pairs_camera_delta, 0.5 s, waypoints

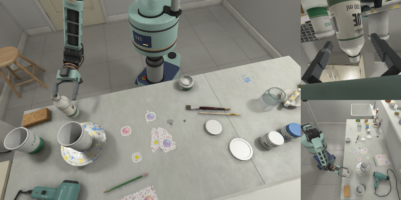R -382 -11 681, -1 94 -34, 100 -1 -4, 80. Camera 665, -4 -53 -85

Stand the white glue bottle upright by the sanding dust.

position x=-1 y=-62 z=-1 rotation rx=-0.1 ry=+0.0 rz=-0.2
